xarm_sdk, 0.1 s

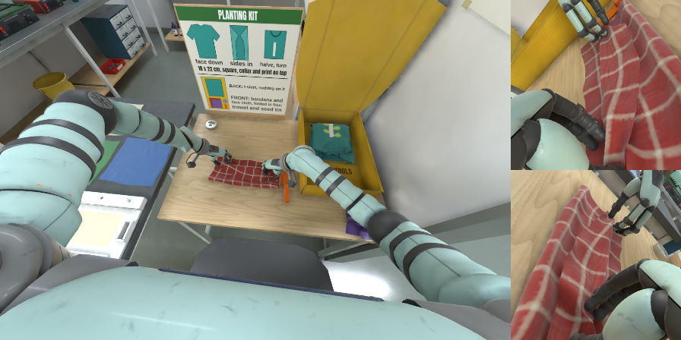R 467 -7 802, 6 1 -100, 35 94 3, 24, tips 13 21 104, 17 58 105, 3 58 105. L 502 208 802, 6 -2 -100, -33 94 -4, 24, tips 13 -21 104, 18 -58 105, 4 -58 105. Base. Head 7 55. Camera 90 9 1441, 52 7 -85, 12 -99 -1
right.set_servo_cartesian([466.7, -7.1, 802.0, 178.1, 2.8, 159.6])
right.set_gripper_position(255)
right.move_thumb(12.7, 21.0, 104.2)
right.move_index(17.3, 57.5, 104.9)
right.move_middle(3.2, 58.0, 105.1)
left.set_servo_cartesian([502.4, 207.7, 802.4, -178.0, 2.7, -160.3])
left.set_gripper_position(257)
left.move_thumb(12.7, -20.5, 104.2)
left.move_index(17.6, -57.5, 105.3)
left.move_middle(3.7, -57.6, 105.0)
base.move(0.0, 0.0, 0.0)
head.move(6.7, 55.4)

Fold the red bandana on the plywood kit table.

right.set_servo_cartesian([466.8, -6.7, 803.4, 178.1, 2.8, 159.6])
right.set_gripper_position(252)
right.move_thumb(12.7, 21.2, 104.3)
right.move_index(17.4, 57.1, 104.9)
right.move_middle(3.2, 58.2, 105.0)
left.set_servo_cartesian([502.5, 208.0, 803.7, -178.0, 2.7, -160.3])
left.set_gripper_position(260)
left.move_thumb(12.8, -19.8, 103.6)
left.move_index(17.7, -57.4, 105.4)
base.move(0.1, 0.1, 0.0)
